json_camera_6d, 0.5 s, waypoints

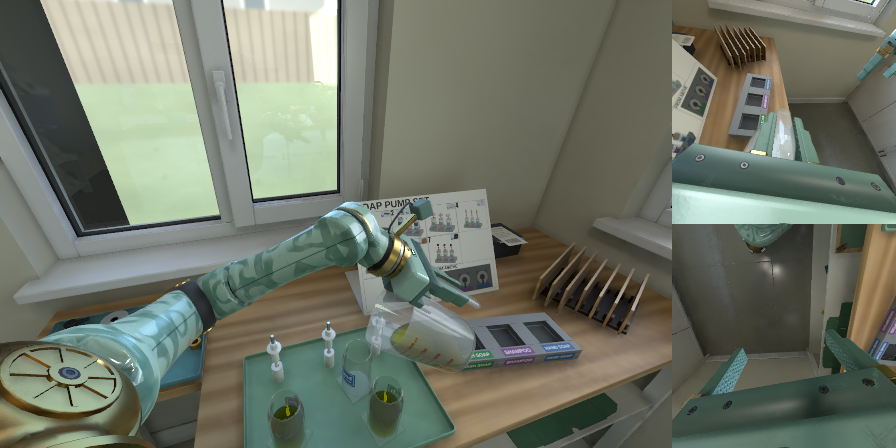R 447 267 237, 0 88 48, -45 -43 79, 110. L 192 109 448, 85 46 26, 1 48 -88, 22. Base. Head 43 28. Camera 566, 0 -88 -48
{"right": {"position": [0.447, 0.267, 0.237], "rotation": [-0.895, 0.212, -0.393, -0.446, -0.427, 0.786], "gripper": 0.110}, "left": {"position": [0.192, 0.109, 0.448], "rotation": [0.527, -0.748, -0.402, 0.013, 0.481, -0.877], "gripper": 0.022}, "base": [0.000, 0.000, 0.000], "head": [0.754, 0.495]}

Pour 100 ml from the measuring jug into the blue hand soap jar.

{"right": {"position": [0.447, 0.267, 0.236], "rotation": [-0.895, 0.212, -0.392, -0.446, -0.422, 0.790], "gripper": 0.110}, "left": {"position": [0.182, 0.111, 0.448], "rotation": [0.478, -0.772, -0.419, 0.014, 0.483, -0.875], "gripper": 0.000}, "base": [0.000, 0.000, 0.000], "head": [0.754, 0.495]}
